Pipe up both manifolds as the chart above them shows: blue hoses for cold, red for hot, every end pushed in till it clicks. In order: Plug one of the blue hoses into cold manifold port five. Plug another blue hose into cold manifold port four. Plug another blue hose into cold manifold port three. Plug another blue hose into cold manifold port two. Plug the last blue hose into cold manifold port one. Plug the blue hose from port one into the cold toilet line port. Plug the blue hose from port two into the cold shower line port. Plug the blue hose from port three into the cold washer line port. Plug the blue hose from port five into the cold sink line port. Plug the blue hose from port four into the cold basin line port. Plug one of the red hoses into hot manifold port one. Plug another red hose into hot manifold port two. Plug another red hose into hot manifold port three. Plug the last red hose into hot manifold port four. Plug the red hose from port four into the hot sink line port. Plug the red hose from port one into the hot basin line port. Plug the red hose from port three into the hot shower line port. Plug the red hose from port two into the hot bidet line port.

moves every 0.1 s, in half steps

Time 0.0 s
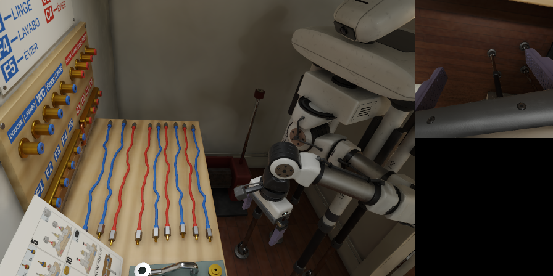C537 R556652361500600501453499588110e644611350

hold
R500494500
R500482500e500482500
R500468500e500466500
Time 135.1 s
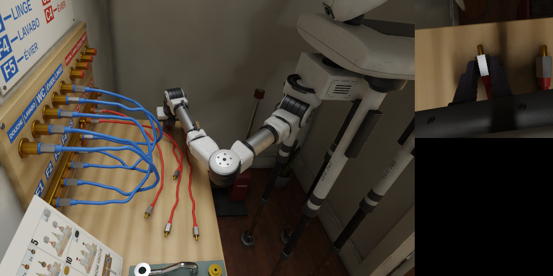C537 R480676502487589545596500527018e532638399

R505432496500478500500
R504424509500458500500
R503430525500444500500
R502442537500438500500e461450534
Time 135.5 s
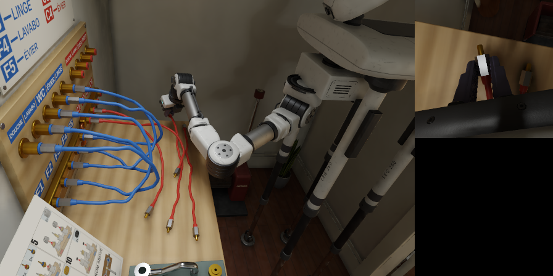C537 R481661505475589538583500556018e529631399

R501450539500436500500
R497450535501434502500
R478450519500434500500
R454452496500436500500e470452543
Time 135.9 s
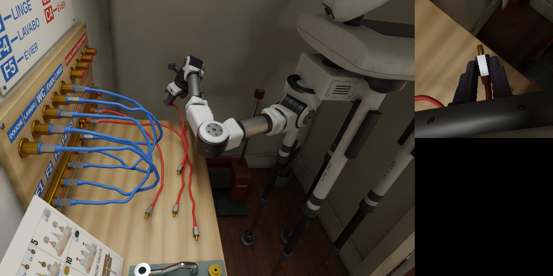C537 R478651511460589522549500587018e520621410

R422460462500442500500e487460520
R400466435500450500500e498470501
R388470421500456500500e500478496
R387474417500458500500
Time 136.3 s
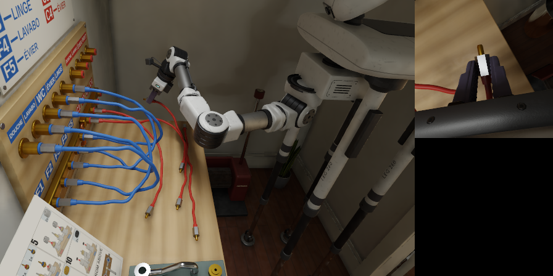C537 R457645497455589507516500599018e519614412

R385470418500460500500
R388474421498462501500e494474514
R394482438498472501500e488474526
R405492455499480503500e487484528
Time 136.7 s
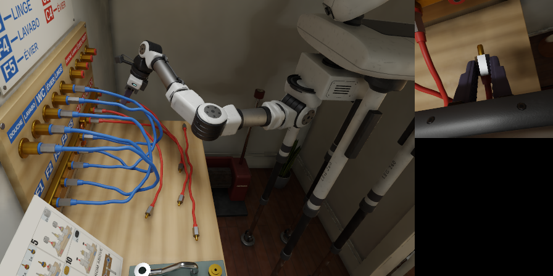C537 R435640483455589496492500600018e517610416

R427500473
R449504487
R474506497500500500500
hold
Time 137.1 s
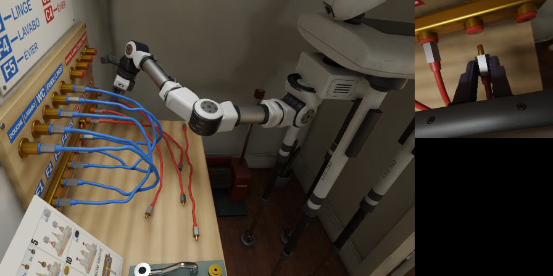C537 R426640480455589495489500599018e515609421

hold
hold
R500500500
hold
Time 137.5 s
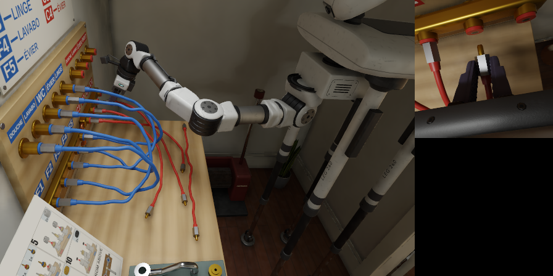C537 R426641480455589495489500599018e515609421

hold
hold
hold
hold
R488498497
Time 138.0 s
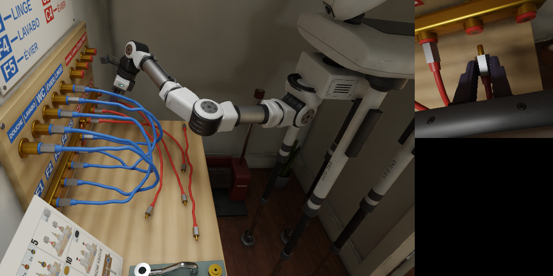C537 R426641480455589495489500599018e515609421

R477498493
R473498495
R478500495
R480500496
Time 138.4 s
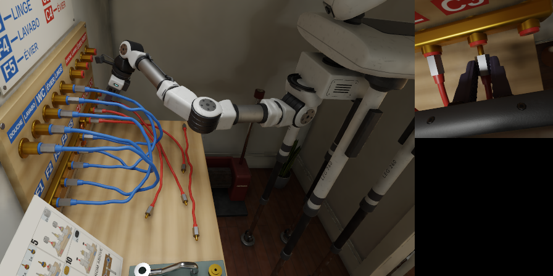C537 R421640479455589495489500599018e513609424

R481502498
R479502497
R479504499
R477504498
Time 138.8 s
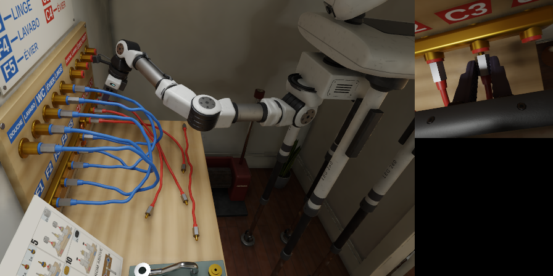C537 R419640479456590494489501599018e513609426

R474504497
R481504498
hold
hold
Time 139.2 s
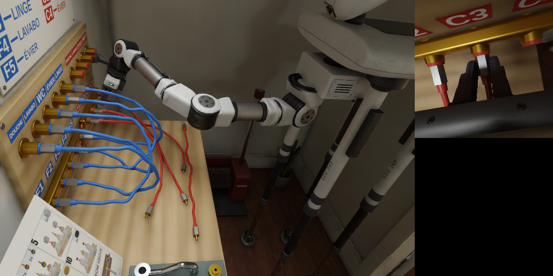C537 R418640479457590494489501599018e512609427

R493502499
R503500501e505498487
R504500500e506498486
Re502496495
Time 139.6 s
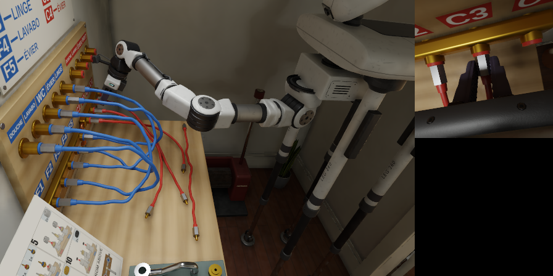C537 R418640479455589495489500599018e513608425

hold
hold
hold
R500500500
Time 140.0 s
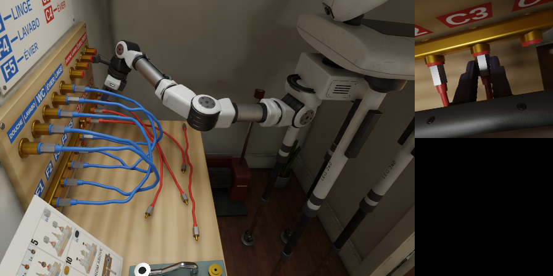C537 R418640479455589495489500599018e513608425

hold
hold
hold
R502500499500500500511
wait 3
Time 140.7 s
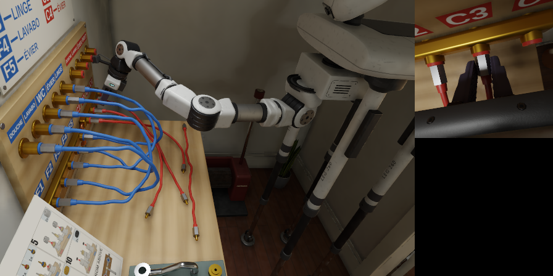C537 R418640479455589495489500599027e513608425

hold
hold
R500498500
R510484502
R522464505500502500500
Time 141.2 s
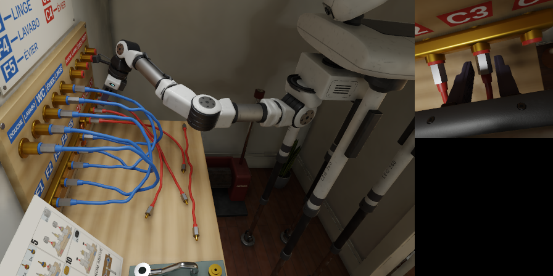C537 R419639479455589495489500599029e513608425

R554458510500516500500
R586466516500534500500e529496435
R611484522500550500500e537512420
R626498526500560500500e541522420
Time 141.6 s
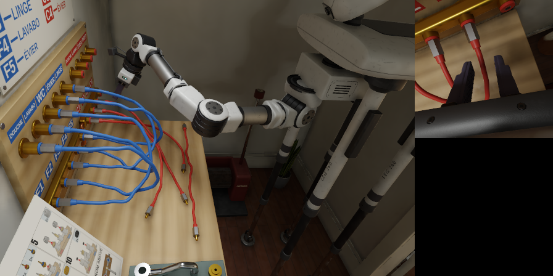C537 R435632482454589504510500600029e518607414

R634514528499566498500e545534423
R636524528499568498500e542544431
R636528528501568497500e543550441
R636532528501568497500e541548451
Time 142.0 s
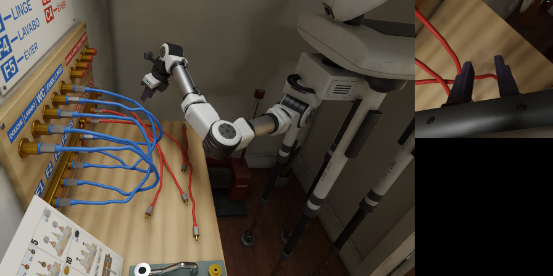C537 R462636488460589524554501584029e528615399

R630536526501568497500e541552456
R626540526501568497500e538554464
R615554522501568497500
R603566519501568497500
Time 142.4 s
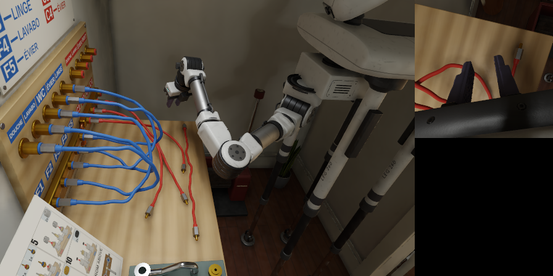C537 R488644493476589540586501550029e536626392

R582582518501560497500
R562594519500548500500
R537582517500530500500e520552499
R516558515499514498500e508528503
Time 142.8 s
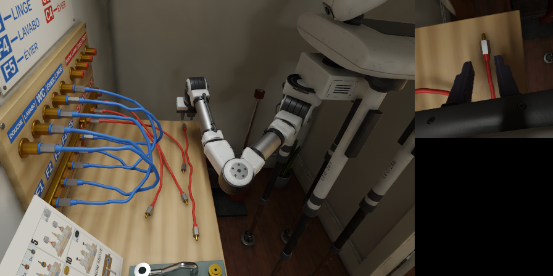C537 R501661496491588546598501518029e541640391

R503530507e502512504
R502512504500502500500e501506502
R500502500
hold
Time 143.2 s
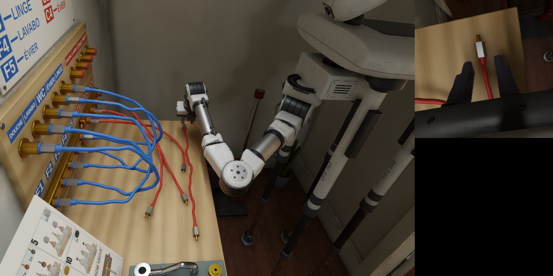C537 R502665498492588546599500516029e541642392

R498500501
R495512507
R492528515500502500500
R491542522500504500500
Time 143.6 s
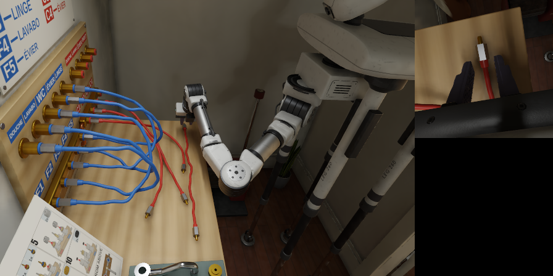C537 R501669499493588546599500515029e541643393

R490550525
R493544523500502500500
R496536515500500500471
R498520510
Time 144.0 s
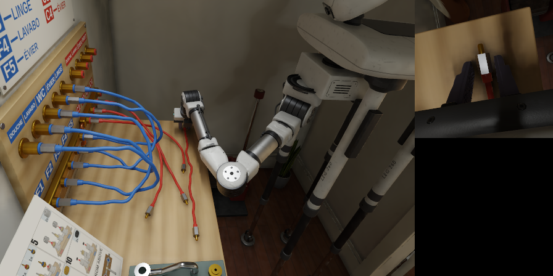C537 R499677504493588546599500514029e540647396

R500508504
hold
hold
hold
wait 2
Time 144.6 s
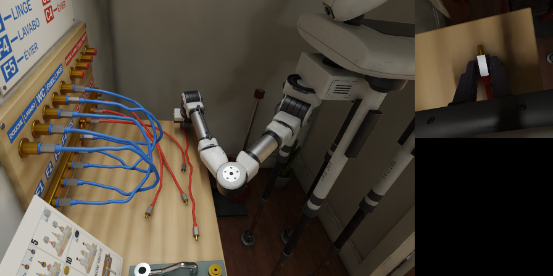C537 R500678504493588546599500514018e539648396

R492478502e487480502
R487454504497496499500
R503432516497480499500
R531424527497462499500
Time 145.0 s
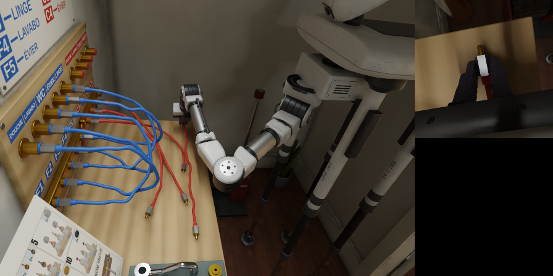C537 R498670505491589545598500520018e535642398

R560432536500446500500
R578448538501438502500
R588458540503434501500e447458555
R586458540503432501500
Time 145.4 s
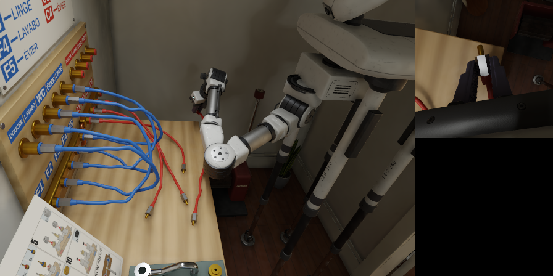C537 R513658513473589537582501558018e526635405

R574456538502432499500e425420601
R548458530502434499500e436378593
R481464507502442499500e470386543
R413472486502454499500e502438495
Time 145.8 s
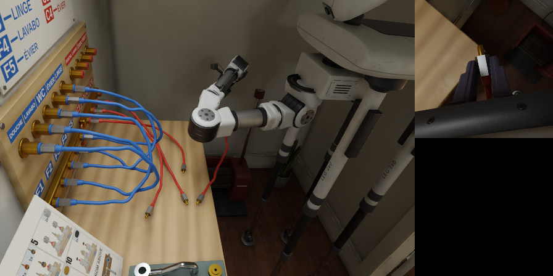C537 R521649518459589522548501588018e514614422

R371480472502464499500e516478468
R358484469500470500500e514492469
R357482467500472500500e510494480
R356484465500474500500e506496486
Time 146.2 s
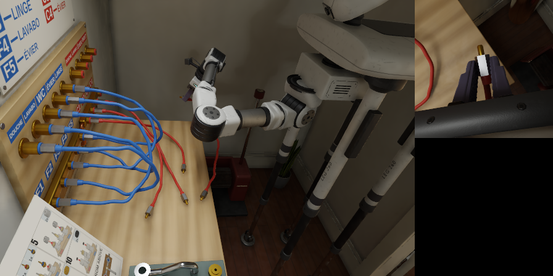C537 R494646512456589512526500597018e517611416

R356484465500474500500e501496497
R357486467500474500500e495494509
R358484469499474503500e492486520
R357484467499474503500e489484528
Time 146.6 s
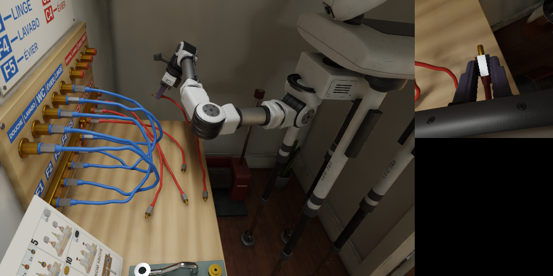C537 R465642505455589503508500600018e516609418

R357484467501474502500e485484538
R360482468500476500500
R372490471499482503500
R390500475499486503500
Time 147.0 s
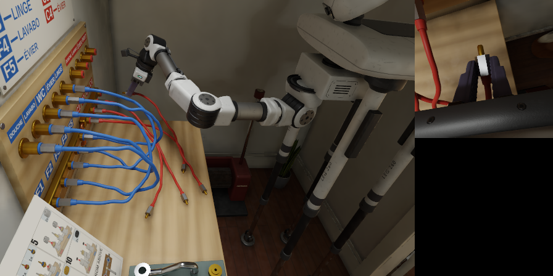C537 R436639499455589496491500600018e512606428

R419506479
R446506486
R472504493
hold
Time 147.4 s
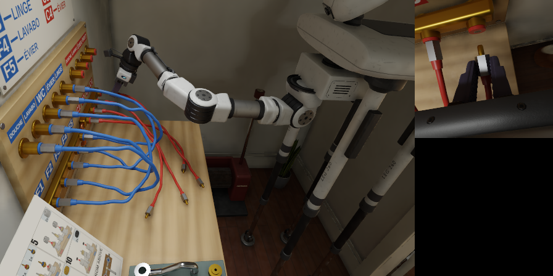C537 R424640496455589494488500599018e510607433

hold
R500502500
hold
hold
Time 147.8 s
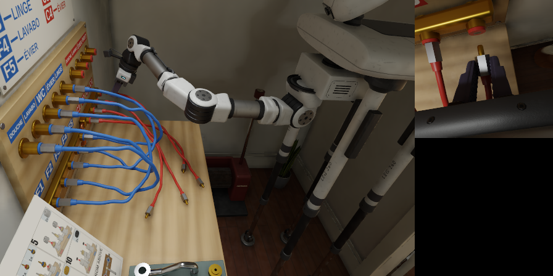C537 R424641496455589494488500599018e510607433

hold
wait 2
R488502499
R477502498
R473502500
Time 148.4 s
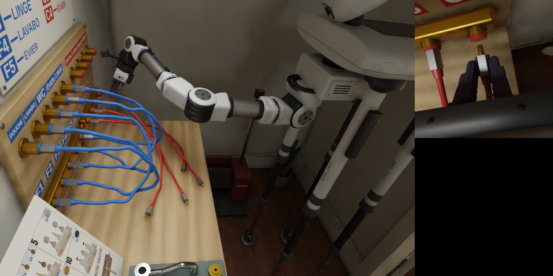C537 R421641495455589494488500599018e510607435

R478500500
R480498496
R480502496
R477504498
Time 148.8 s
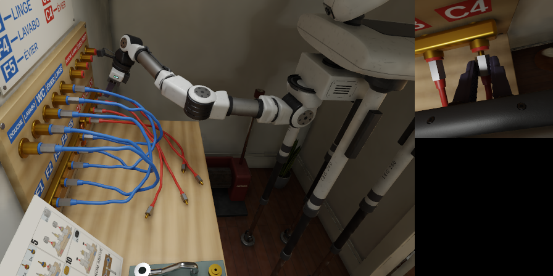C537 R418641495455589494488500599018e509607438

R479506497
R476506496
R474506497
R481506498
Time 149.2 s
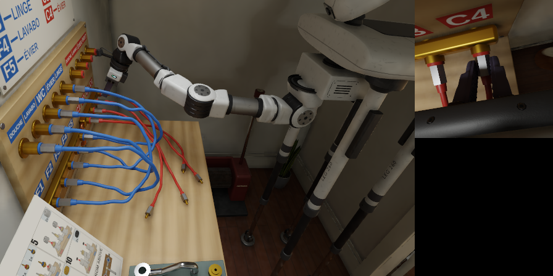C537 R416640495456590494488501599018e509607441

hold
hold
R493504499
R503502501
R504502500
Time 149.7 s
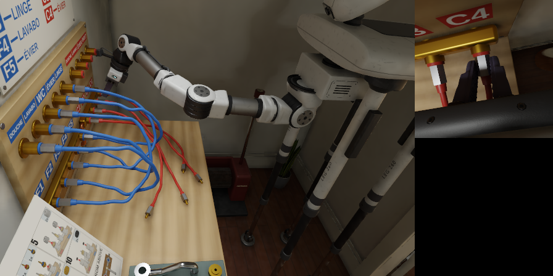C537 R416641495455589494488500599018e509607439

R504502500
hold
hold
R500500500500500500500
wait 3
R502500499500500500511
hold
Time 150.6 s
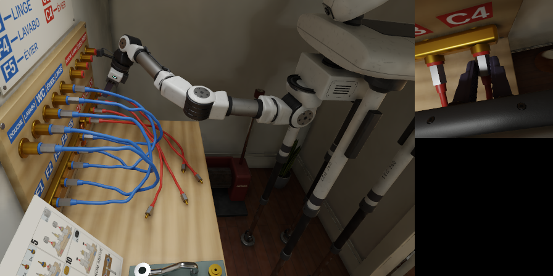C537 R416641495454588494488500599018e509607439

hold
hold
hold
hold
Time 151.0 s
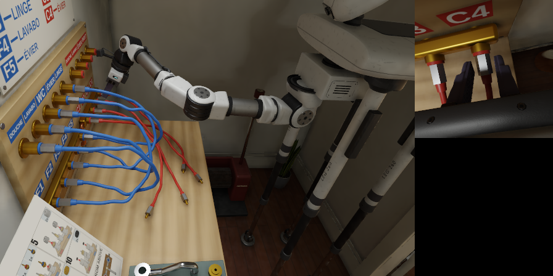C537 R416641495454589494488500599029e509608438

R505492502
R517476503
R536464496499494498500
R564470476499480498500
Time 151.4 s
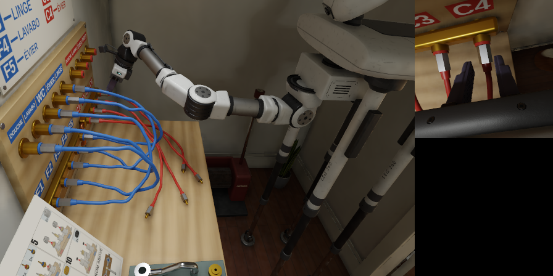C537 R422635494455589493485500599029e510606437

R591486458500468500500e520494430
R609504440502458499500e522502422
R617514434501452497500e529496422
R619518429501450497500e538462422
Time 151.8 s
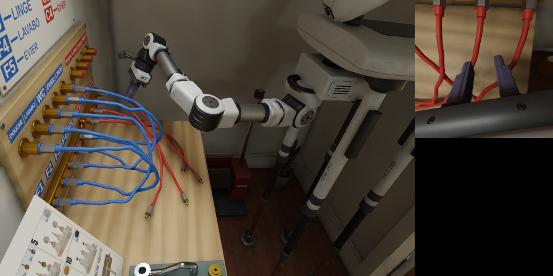C537 R444636483459589480456500590029e515605421

R620520426501448497500e549424423
R620524422500446496500e557412430
R616530419501446493500e554440438
R611534417505446491500e557454439
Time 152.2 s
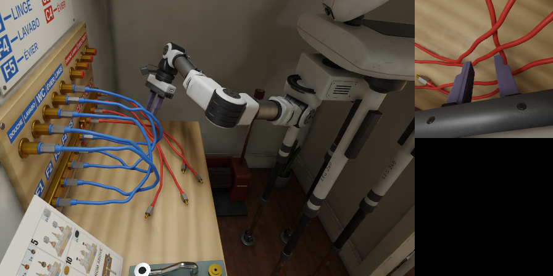C537 R468641467470590467427501568029e526591407

R609536414506446490500e560472435
R608538410507444492500e562494430
R605542409507442492500e564516427
R600542407510442493500e580496430
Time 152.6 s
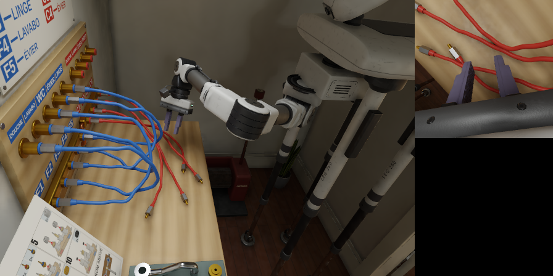C537 R490649449489593464406502535029e539589392

R600542407506444495500e589480437
R603536410498442496500e584480448
R600536418491444495500e569492460
R586542429484450494500e547498473
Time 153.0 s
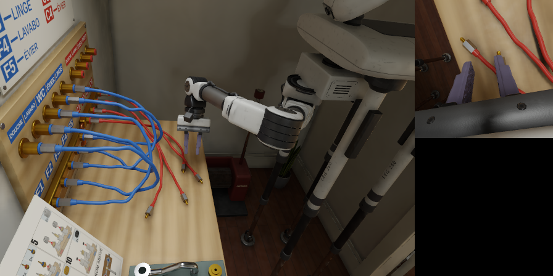C537 R511657431505592461400504496029e556586381

R566548444482462495500e524504486
R538544464488478497500
R515534481495490498500
R504518494
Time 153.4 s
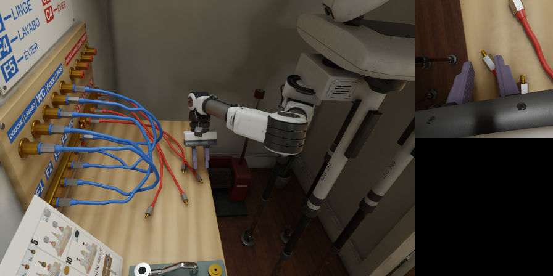C537 R518665424514588455402505481029e559588379

hold
hold
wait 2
R495516504501498493500
R490532507500494487500
